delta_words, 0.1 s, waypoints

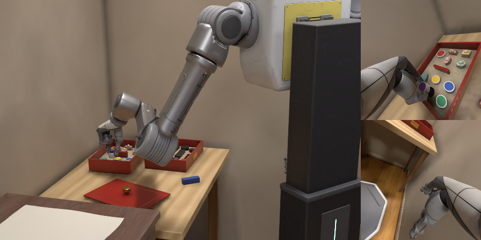R 455 753 1793, 11 99 -8, -76 13 63, 104, tips 9 -10 133, 25 112 135, 7 113 135, -11 113 131. L -269 642 1759, -2 100 2, 75 3 -66, 15, tips 15 -27 134, 17 -67 136, 7 -49 68, -11 -46 60. Base. Camera 1519, -1 29 96, 100 2 0

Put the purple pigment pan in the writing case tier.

R right 0 tipaway 0t500500500i500500500m500500500r500500500 L left 1 down 26 ccw 1 close 14t501488497i502513496m500500500r500501501 B500500500
